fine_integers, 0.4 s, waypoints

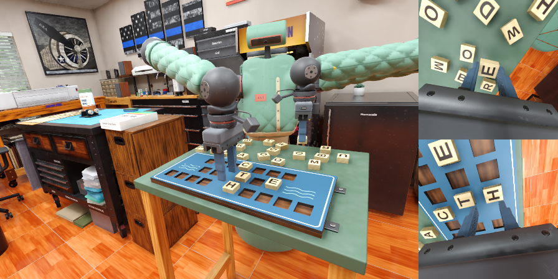R 911 -131 54, 0 0 -100, 92 -40 0, 41. L 656 90 61, 0 0 -100, -98 19 0, 35. Base. Camera 1390 -44 297, -92 -24 -30, -22 97 -10
91062,-13063,5445,-26250,-17235,3,4104,65586,9014,6120,19958,-24200,28,3502,0,0,0

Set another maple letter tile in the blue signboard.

85938,-14671,5389,-26427,-16958,31,4104,74765,9767,6349,27635,-15018,22,2402,-2,2,5
